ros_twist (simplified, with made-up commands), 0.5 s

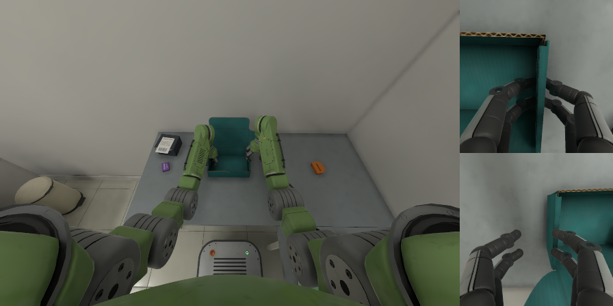R 560 -144 97, 5 1 -100, 2 100 2, 49, tips 19 -32 147, 18 33 147, -18 32 147, -18 -32 146. L 561 112 38, 1 0 -100, 1 100 0, 2, tips 19 14 143, 18 -5 142, -18 -5 143, -18 14 142. Base. Head 0 55. Camera 95 -2 796, 58 0 -82, 0 -100 0

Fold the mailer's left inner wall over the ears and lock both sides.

right_twist: {linear: {x: 0.000, y: 0.000, z: 0.000}, angular: {x: 0.00, y: 0.00, z: 0.00}}
right_gripper: {position: 0.054}
right_thumb: {thumb_x: 0.000, thumb_y: 0.000, thumb_z: 0.000}
right_index: {index_x: 0.000, index_y: -0.002, index_z: -0.001}
right_middle: {middle_x: 0.000, middle_y: 0.000, middle_z: 0.000}
right_ring: {ring_x: 0.000, ring_y: 0.000, ring_z: 0.000}
left_twist: {linear: {x: 0.000, y: 0.000, z: -0.001}, angular: {x: 0.00, y: 0.00, z: 0.00}}
left_gripper: {position: 0.000}
left_thumb: {thumb_x: 0.000, thumb_y: 0.013, thumb_z: 0.006}
left_index: {index_x: 0.000, index_y: -0.017, index_z: 0.013}
left_middle: {middle_x: 0.000, middle_y: -0.017, middle_z: 0.013}
left_ring: {ring_x: 0.000, ring_y: 0.017, ring_z: 0.010}
cmd_vel: {linear: {x: 0.000, y: 0.000}, angular: {z: 0.000}}
head: {pan: 0.00, tilt: 0.00}
